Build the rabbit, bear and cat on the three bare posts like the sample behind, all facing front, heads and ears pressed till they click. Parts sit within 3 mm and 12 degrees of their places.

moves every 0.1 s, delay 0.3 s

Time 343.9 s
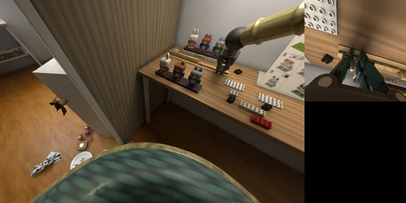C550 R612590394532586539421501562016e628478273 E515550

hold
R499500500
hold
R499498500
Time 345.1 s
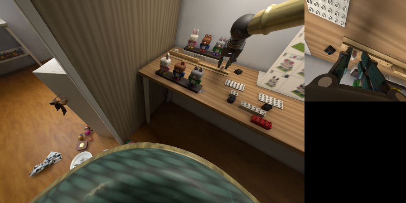C550 R612580394528589536414507550027e632479270 E515550

R500495507482462499500e515524514
R501496507484462501500e513524515
R501497507485460502500e511524517
R501496508485459504500e509525520
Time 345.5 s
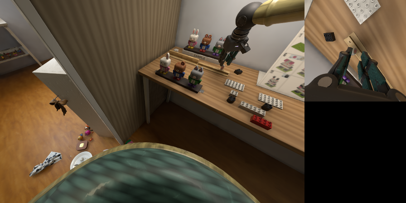C550 R613578397518596522402519498027e641489274 E515550

R501498508487462505500e506524520
R501503507491469505500e504520517
R501505505494479503500e502514512
hold
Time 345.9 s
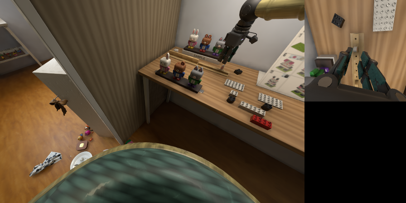C550 R613576400505600507420508440027e646500281 E515550

R499501500500498500500
hold
hold
hold
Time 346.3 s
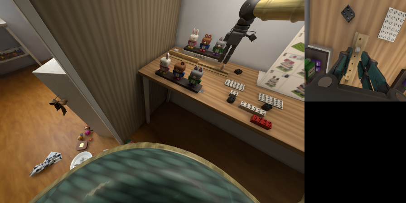C550 R614578402500600500438500422027e647506287 E515550

R499505499
R499512498
R499520499
R499524499
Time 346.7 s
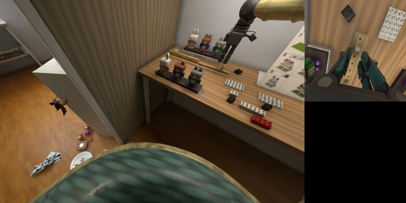C550 R614578402500600500438500422027e647506286 E515550

R499520500
R500512500
R500505500
hold
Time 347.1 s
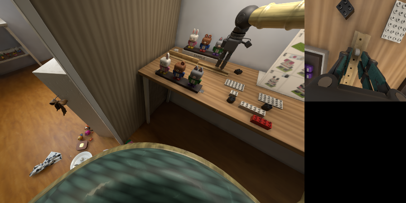C550 R613587401500600500438500422027e648508287 E515550

hold
R499499500500500500473
hold
hold
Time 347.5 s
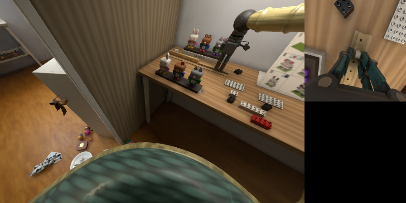C550 R613589401500600500438501422027e648509288 E515550

hold
hold
R500496500
R500493500e501501499
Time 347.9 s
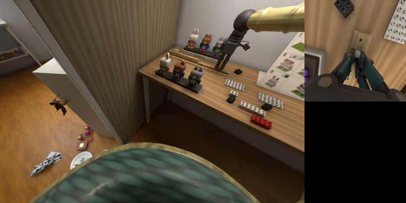C550 R613589401500600500438500422011e648509288 E515550

R499491500
R499493500
R499495500
hold
hold
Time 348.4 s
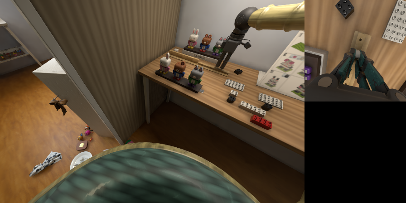C550 R613587401500600500438501422011e648509287 E515550

hold
R497492499
R492483499
R476475499
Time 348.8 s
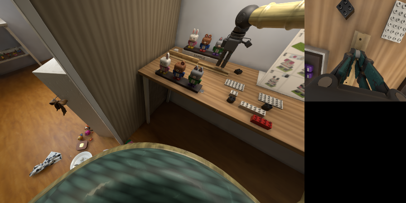C550 R613586401500600500438500422011e648508287 E515550

R458472498e483484506
R446472498e479482509
R443472498e476481510
R442473498e473481511
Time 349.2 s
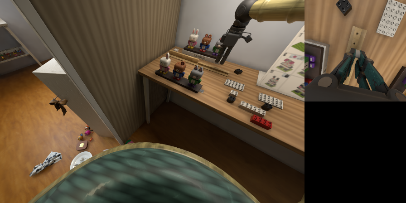C550 R609579401500600501438500422011e645505287 E515550

R441475497e471482511
R441476497e470483511
R441474498e469483511
R442475498e468484512
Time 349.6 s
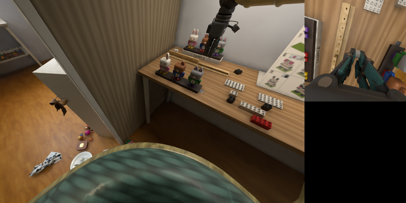C550 R582566400501600500438501422011e635497291 E515550

R441475498e466485512
R441475497500499500500e464486511
R441476497e463486511
R439481498e461488512
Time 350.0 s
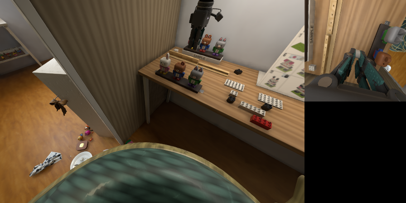C550 R556556399501600500438500422011e621489296 E515550

R440491498e462492513
R448511498
R461528498
R479531499
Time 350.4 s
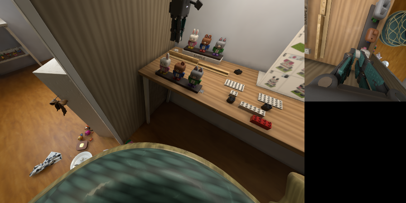C550 R530546397501600500439501421011e605483301 E515550

R494523500
R500512500
hold
hold
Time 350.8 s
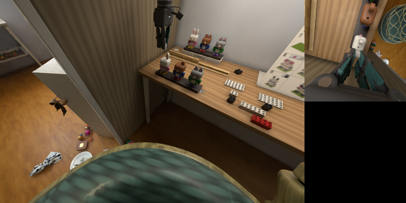C550 R515556397501600500439500421011e594483306 E515550

hold
R500507497500500501500
R500514494e508505502
R501516495
